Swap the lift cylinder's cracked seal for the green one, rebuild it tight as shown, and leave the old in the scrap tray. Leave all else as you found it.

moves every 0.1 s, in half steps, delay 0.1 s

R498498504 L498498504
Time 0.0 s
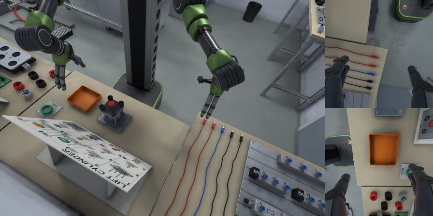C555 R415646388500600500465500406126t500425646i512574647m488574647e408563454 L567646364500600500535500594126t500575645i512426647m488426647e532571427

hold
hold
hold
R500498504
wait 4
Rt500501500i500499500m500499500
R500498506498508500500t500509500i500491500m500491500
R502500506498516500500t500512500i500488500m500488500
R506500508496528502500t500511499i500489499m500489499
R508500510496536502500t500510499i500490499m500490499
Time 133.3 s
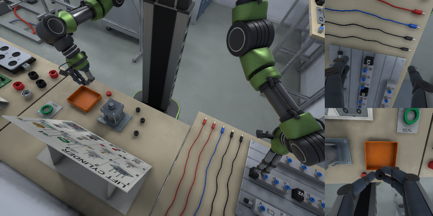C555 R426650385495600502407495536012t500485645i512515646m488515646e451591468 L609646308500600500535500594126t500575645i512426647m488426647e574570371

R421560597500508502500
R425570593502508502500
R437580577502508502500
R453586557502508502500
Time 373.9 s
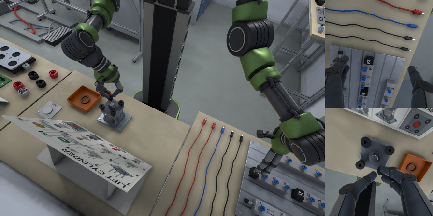C555 R461645364498600499400498493007t500487645i512511646m488512647e449589450 L609646308500600500535500594126t500575645i512426647m488426647e573570371

R500522502502558498500
R500518502502620500500
R500514504500644498500
R500514506500650498500
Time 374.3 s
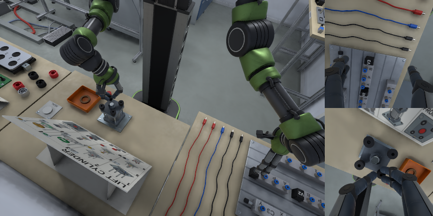C555 R460646363499600500400499501007t500487645i512512646m488512645e449589450 L609646308500600500535500594126t500575645i512426647m488426647e573570371

R500512506498650498500m500500502
R502512504498642498500m500502503
R504510504496628498500m500503504
R506498504496562498500i500499500m500504505
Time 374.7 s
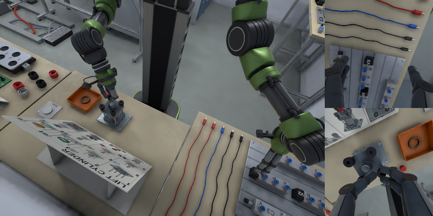C555 R459647363498600501437498577006t500487645i512512647m488509644e450590463 L609646308500600500535500594126t500575645i512426647m488426647e573570371

R508486506498480498500m500505505
R510480506500412498500i500497499m500507505
R508482506500374498500i500495499m500508504
R504488504498358498500i500497499m500502500
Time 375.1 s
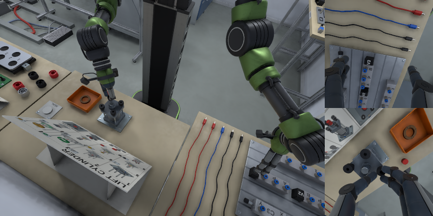C555 R460645364499600501443498582008t500487645i512514647m488511648e450591464 L609646308500600500535500594126t500575645i512426647m488426647e573570371

R500494504498352498500m500499498
R498498504498350496500i500501500m500498497
R498504504500348496500i500501500
R500512504502392498500m500499499
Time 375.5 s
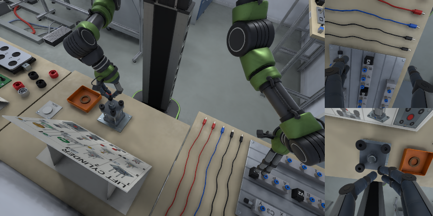C555 R461644364498600499401498511007t500487645i512511646m488512647e449590453 L609646308500600500535500594126t500575645i512426647m488426647e574570371

R502520502502486498500
R500522500502576500500
R498516502502628500500
R500514504500646498500
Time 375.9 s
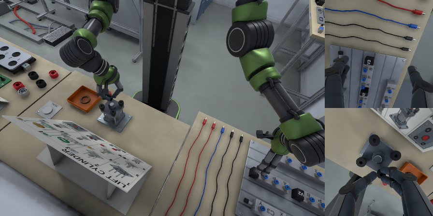C555 R461646364499600499401499486007t500487645i512511646m488511645e449589448 L609646308500600500535500594126t500575645i512426647m488426647e573570371

R500512504498650498500m500500502
R500512504498648498500m500502503
R502510504498640498500m500503504
R504508504496620498500m500504504
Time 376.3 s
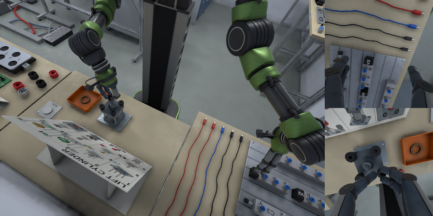C555 R460647363498600501425498566006t500487645i512512647m488509644e450590460 L609646309500600500535500594126t500575645i512426647m488426647e573570371

R506496506496546498500m500505505
R508484508498466498500m500506505
R510480508500402498500i500498499m500508505
R508482506500370498500i500496499
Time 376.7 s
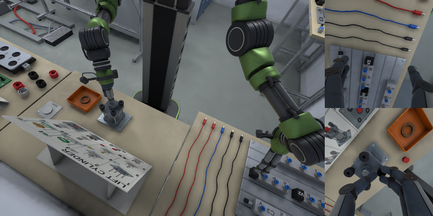C555 R459646363499600501454499589007t500487645i512514648m488508646e450591465 L608646308500600500535500594126t500575645i512426647m488426647e573570371

R504488504498356498500i500498500m500501499
R500494502498350496500m500498498
R498500502500348496500m500497498
R498506504502350496500
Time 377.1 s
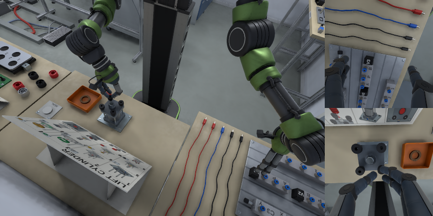C555 R461644364498600500404498528007t500487645i512511647m488513648e449590456 L609646309500600500535500594126t500575645i512426647m488426647e574570371

R500514504502412498500i500501500m500499499
R502522502502506498500
R500522502502590500500
R500516502500634500500
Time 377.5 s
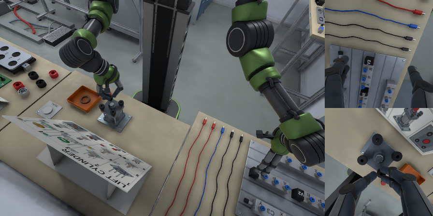C555 R461646364499600499404499473007t500487645i512511647m488511646e449589446 L609646308500600500535500594126t500575645i512426647m488426647e573570371

R500514504500648498500
R500512504498652498500
R500512504498646498500m500502503
R502510504496638498500
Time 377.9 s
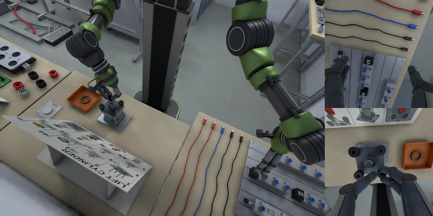C555 R460647363498600501414498552006t500487645i512512647m488509644e449590458 L609645309500600500535500594126t500575645i512426647m488426647e573570371

R504506506496606498500i500499500m500504504
R506494506496530496500m500505505
R508482508498452498500i500498499m500506505
R510480508500394498500m500508505
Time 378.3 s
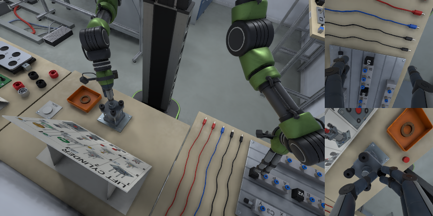C555 R459647363499600501460499592006t500487645i512514648m488507645e450591465 L608645308500600500535500594126t500575645i512426647m488426647e573570371

R508482504498366498500i500496498m500507503
R504490502498354498500m500500499
R500496502500350498500i500499500m500498497
R498502502500348498500i500501500
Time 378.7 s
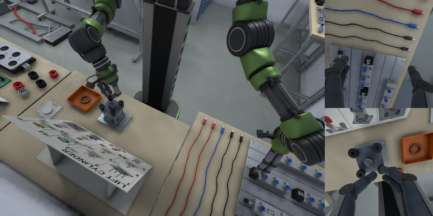C555 R461644364498600500411499545008t500487645i512511646m488514649e449590459 L609646309500600500535500594126t500575645i512426647m488426647e574570371

R498506504502352498500i500501500m500499499
R500506504502390496500
R500502504502438498500
R500500504502476498500
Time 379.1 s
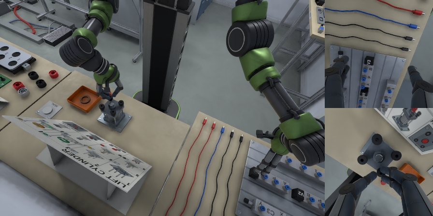C555 R461645364499600499407499464007t500487645i512512646m488512647e449589445 L609646308500600500535500594126t500575645i512426647m488426647e573570371

hold
hold
hold
R498510502500550500500
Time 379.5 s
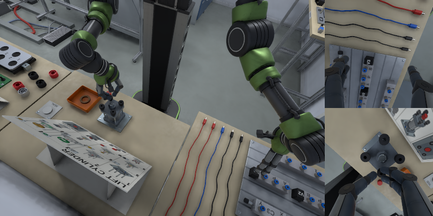C555 R461646364500600499411500454007t500487645i512512646m488512647e449588443 L609646309500600500535500594126t500575645i512426647m488426647e573570371

R498520500500600502500
R500518502500636500500
R500516504500648498500
R500514504500650498500
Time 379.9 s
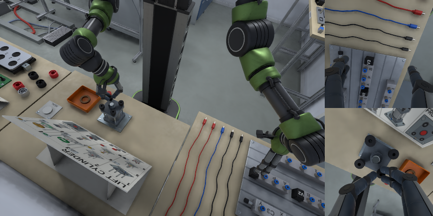C555 R460647364498600500400498497007t500487645i512512646m488512645e449589450 L609646308500600500535500594126t500575645i512426647m488426647e573570371

R500514504500650498500
R502512504498642498500m500501503
R502510506496634498500m500502503
R506502506496576498500i500499500m500503504
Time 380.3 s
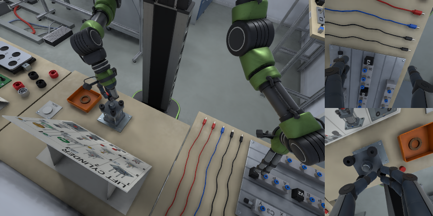C555 R459647363499600502434498575006t500487645i512512646m488510644e450590462 L609646308500600500535500594126t500575645i512426647m488426647e573570371

R508488506496496498500i500498500
R510480506498424498500i500497500m500506504
R508480504498380500500i500495499m500507503
R504486502498360498500m500502500
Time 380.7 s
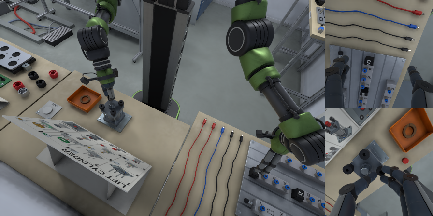C555 R460646364499600501446499584008t500487645i512514648m488511648e450591465 L609646308500600500535500594126t500575645i512426647m488426647e573570371

R500494504500350498500i500499500m500499499
R498498504500348498500m500498498
R498504504500348498500i500501500
R500510504502378496500
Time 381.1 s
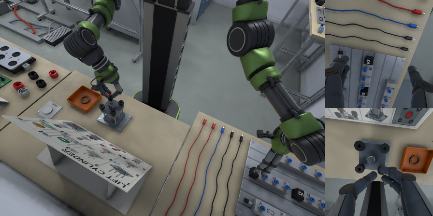C555 R461645364498600500401498516007t500487645i512511647m488512647e449590454 L609646308500600500535500594126t500575645i512426647m488426647e574570371

R502518502502466496500
R500522502502558498500
R498518502500620500500
R498514504500644500500
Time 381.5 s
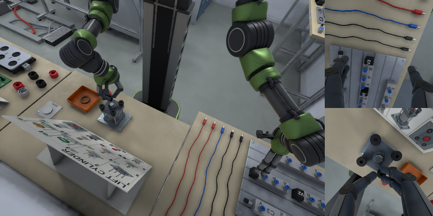C555 R461647364499600500402499482007t500487645i512511647m488511645e449589448 L609646308500600500535500594126t500575645i512426647m488426647e573570371

R500512506500650498500m500501502
R500512504500650498500m500502503
R502510504498642498500m500503504
R502508504496628498500m500504504
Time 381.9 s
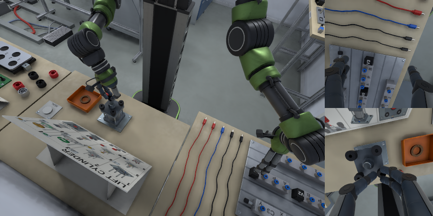C555 R460647363499600501422498563006t500487645i512512647m488509644e449590460 L609646309500600500535500594126t500575645i512426647m488426647e573570371

R506498506496560498500m500505505
R508486506498480498500
R510480508500412498500i500497499m500508505
R508482506498374498500i500496498
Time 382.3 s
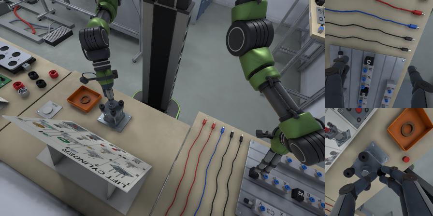C555 R459647363499600501456499590007t500487645i512515648m488508646e450591465 L609646308500600500535500594126t500575645i512426647m488426647e573570371

R504488504498358498500m500502500
R500494502498352498500m500498498
R498498502500350498500
R498504504500348498500i500501500m500498498
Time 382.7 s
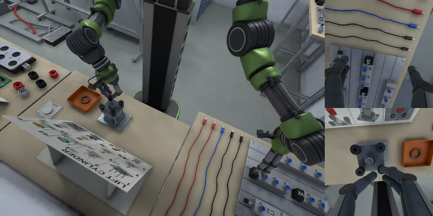C555 R461645364499600500406499533007t500487645i512511646m488513648e449590456 L609646309500600500535500594126t500575645i512426647m488426647e574570371

R500512504502392498500
R502520502502486498500
R500522502502576498500
R498516502500628498500
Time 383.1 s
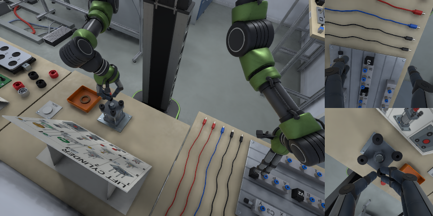C555 R461646364499600499404499471007t500487645i512512646m488511646e449589446 L609646308500600500535500594126t500575645i512426647m488426647e573570371

R498514504500646498500
R500512506500650498500m500501502
R500512504500648498500m500502503
R502510504498640498500m500503504
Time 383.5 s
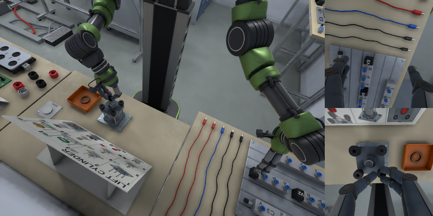C555 R460647363499600501412498548006t500487645i512512646m488509644e449590458 L609645309500600500535500594126t500575645i512426647m488426647e573570371

R504508504496618498500m500504504
R506496506496546498500m500505505
R508484508498466498500i500498500m500506505
R510478508500402498500m500508505
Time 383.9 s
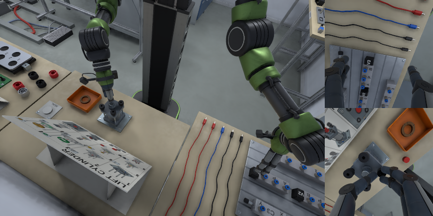C555 R459647363499600501461499592006t500487645i512514647m488507645e450591465 L609645308500600500535500594126t500575645i512426647m488426647e573570371

R508482506498370498500i500495499m500508503
R504488502498356498500i500498499m500501499
R500496502498350498500m500498498
R498500502500348498500i500501500m500497498
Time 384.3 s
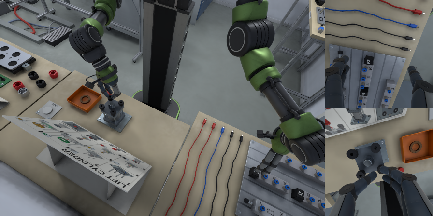C555 R461645364499600501413499549008t500487645i512511647m488515649e449590459 L609646308500600500535500594126t500575645i512426647m488426647e574570371

R498506504502350498500
R500514504502410498500m500499499
R500522502502506498500
R500522502502590498500
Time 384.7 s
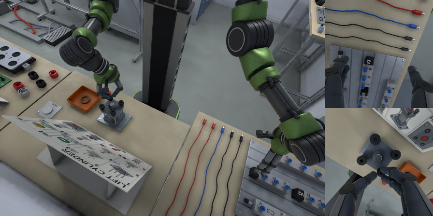C555 R461646364499600499405499470007t500487645i512511646m488512647e449589446 L609646308500600500535500594126t500575645i512426647m488426647e573570371

R500516504500634498500
R500514504500648498500
R500512504500652498500m500500502
R500512504498646498500m500502503
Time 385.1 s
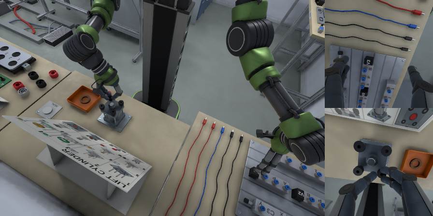C555 R460647363499600500405499531006t500487645i512511646m488510644e449590455 L609645309500600500535500594126t500575645i512426647m488426647e573570371

R502510504498638498500m500503504
R504504506496606498500
R506488506496528498500i500499500m500505505
R508476504498450498500m500506505
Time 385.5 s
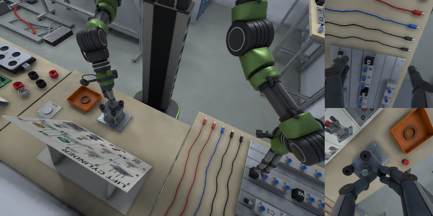C555 R459647363499600501456498590006t500487645i512513647m488508645e450591465 L609646308500600500535500594126t500575645i512426647m488426647e573570371

R510476494498396498500i500496499m500508504
R510482476498374498500m500503501
R517492458498366498500i500499500m500499498
R521496440500366498500
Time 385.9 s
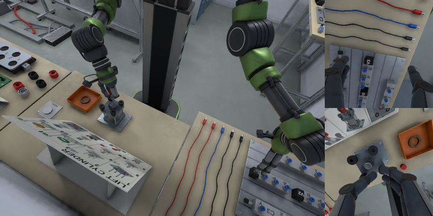C555 R461644362499600501423499564008t500487645i512511647m488514649e450590460 L609646309500600500535500594126t500575645i512426647m488426647e574570371

R525496432500366498500
R525496432500366498500
R523498446500366498500
R516500462502376498500
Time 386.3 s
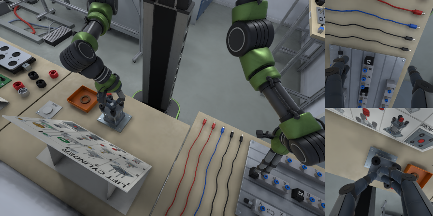C555 R465644351499600500401499489007t500487645i512511647m488512647e449586437 L609646308500600500535500594126t500575645i512426647m488426647e573570371

R510498482502414498500
hold
R500498502
hold
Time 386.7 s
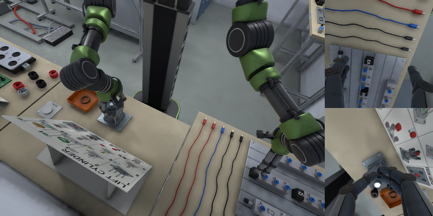C555 R467644346500600500422500438007t500487645i512511647m488512647e451580422 L609646308500600500535500594126t500575645i512426647m488426647e573571371

hold
hold
R500506500
R500512502500508500500
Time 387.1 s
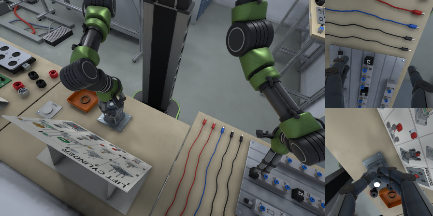C555 R467644346500600500422500437007t500487645i512511647m488512647e451580421 L609646308500600500535500594126t500575645i512426647m488426647e573571371

R500518502498548502500
R498520502498596502500
R498516502500632500500
R500514504500646498500
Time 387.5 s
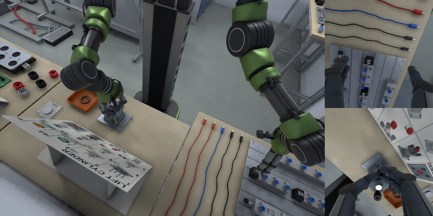C555 R467646345499600499410499457006t500487645i512511647m488511646e450582424 L609646308500600500535500594126t500575645i512426647m488426647e573570371

R502514506500650496500
R502514506500650498500
R502512506498648498500
R502510506498636498500m500502503
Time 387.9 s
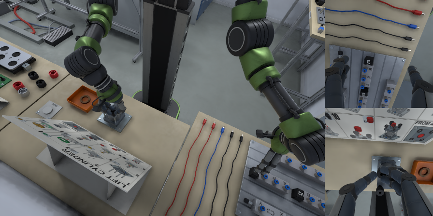C555 R466647344498600501409498541006t500487645i512511647m488510645e450587438 L609646309500600500535500594126t500575645i512426647m488426647e573570371

R504498508496564496500
R508484510498474496500m500503504
R508480510500402498500m500505504
R506482508498366498500i500497498m500505503
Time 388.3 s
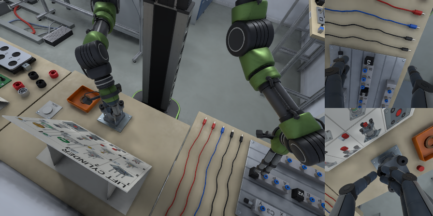C555 R466646345499600501436499577007t500487645i512514648m488509646e451589444 L609646308500600500535500594126t500575645i512426647m488426647e573570371

R504488504498352498500m500501499
R500494504500348498500m500499498
R498500504500348498500
R498506504502352498500
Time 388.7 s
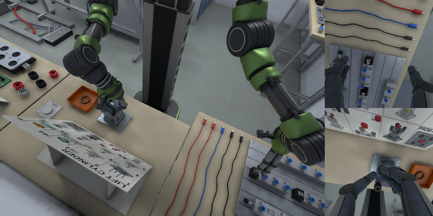C555 R467644346498600500400498506007t500487645i512511646m488512647e450585434 L609646309500600500535500594126t500575645i512426647m488426647e574570371

R500514504502420496500
R502520504502516498500
R502520504502596498500
R500516504500634500500
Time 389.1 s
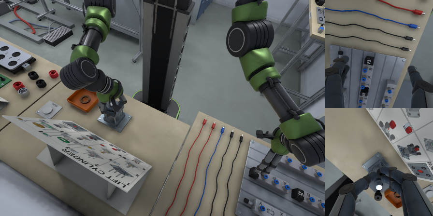C555 R467646345499600499411499455007t500487645i512511646m488511646e450582425 L609646308500600500535500594126t500575645i512426647m488426647e573570371

R500514506500648498500
R500514506500652498500
R502512504500648496500m500500503
R502512504498644498500m500502503
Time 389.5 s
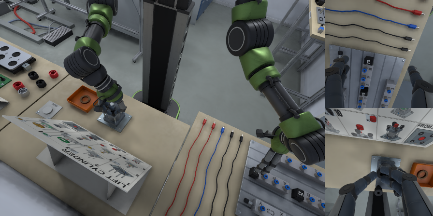C555 R466647345498600501406498535006t500487645i512511646m488510644e450586437 L609645309500600500535500594126t500575645i512426647m488426647e573570371

R504502506496590496500m500502504
R506488508496500498500i500499500m500503504
R508480510498420498500m500504504
R508480508500372498500m500506503
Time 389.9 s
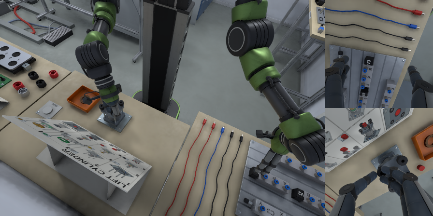C555 R466646345499600501439499579006t500487645i512514647m488508646e451589445 L609646308500600500535500594126t500575645i512426647m488426647e573570371

R504486504500356498500m500502500
R500492504500350498500m500500498
R498498504500348496500m500499498
R498504504500348496500m500499499
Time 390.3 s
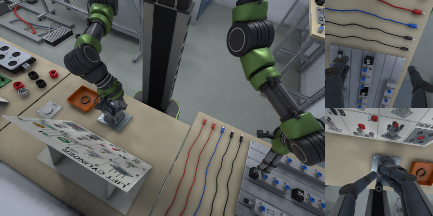C555 R467644346498600500401498513007t500487645i512512647m488512648e450586435 L609646308500600500535500594126t500575645i512426647m488426647e574570371

R500512504502394496500
R502520504502486498500
R500522502502576500500
R500516502500628500500
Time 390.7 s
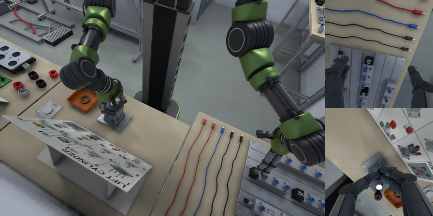C555 R467646345500600499412499452007t500487645i512511647m488511646e450582424 L609646308500600500535500594126t500575645i512426647m488426647e573570371

R500514504500646498500
R502514506500650498500
R502514506500650496500m500501502
R502512506498646496500m500502503 L500498500
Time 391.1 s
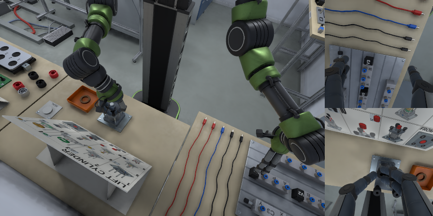C555 R466647345498600500404498528006t500487645i512511647m488510644e450586436 L609645309500600500535500594126t500575645i512426647m488426647e573570371

R502506506496614496500m500503504
R506492508498528498500m500504504
R508480510500442498500m500505504
R508480510500382498500
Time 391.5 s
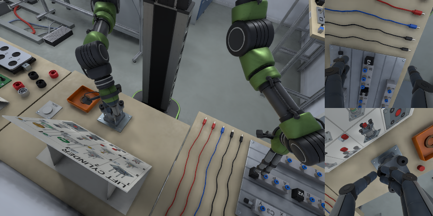C555 R466647344499600501440499580006t500487645i512513647m488508645e451589445 L609645308500600500535500594126t500575645i512426647m488426647e573570371

R506484506498360498500i500496499
R502492504498352498500i500499500m500500499
R500496504500350498500m500499498
R498502504502348498500
